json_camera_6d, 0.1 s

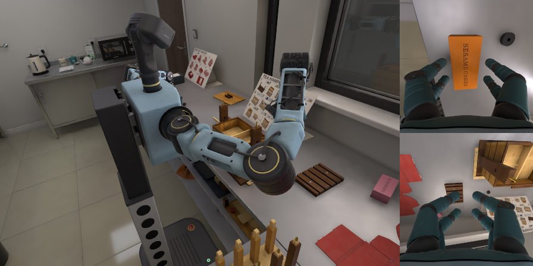R 294 -30 756, 18 69 70, -48 -56 67, 21, tips 19 -18 131, 19 18 131, -19 18 131, -19 -18 131. L -183 -209 1633, 18 80 58, 87 -40 29, 67, tips 19 41 131, 19 -42 131, -19 -42 131, -19 42 131. Base. Camera 753, -9 -84 -54
{"right": {"position": [0.294, -0.030, 0.756], "rotation": [-0.857, 0.462, -0.228, -0.482, -0.561, 0.673], "gripper": 0.021, "thumb": [0.019, -0.018, 0.131], "index": [0.019, 0.018, 0.131], "middle": [-0.019, 0.018, 0.131], "ring": [-0.019, -0.018, 0.131]}, "left": {"position": [-0.183, -0.209, 1.633], "rotation": [-0.462, -0.448, 0.766, 0.869, -0.404, 0.287], "gripper": 0.067, "thumb": [0.019, 0.041, 0.131], "index": [0.019, -0.042, 0.131], "middle": [-0.019, -0.042, 0.131], "ring": [-0.019, 0.042, 0.131]}, "base": [0.000, 0.000, 0.000]}

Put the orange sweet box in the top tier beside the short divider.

{"right": {"position": [0.294, -0.030, 0.756], "rotation": [-0.857, 0.462, -0.228, -0.482, -0.561, 0.673], "gripper": 0.021, "thumb": [0.019, -0.018, 0.131], "index": [0.019, 0.019, 0.131], "middle": [-0.019, 0.018, 0.131], "ring": [-0.019, -0.019, 0.131]}, "left": {"position": [-0.182, -0.194, 1.642], "rotation": [-0.461, -0.449, 0.765, 0.869, -0.404, 0.287], "gripper": 0.058, "thumb": [0.019, 0.036, 0.131], "index": [0.019, -0.037, 0.131], "middle": [-0.019, -0.037, 0.131], "ring": [-0.019, 0.037, 0.131]}, "base": [0.000, 0.000, 0.000]}
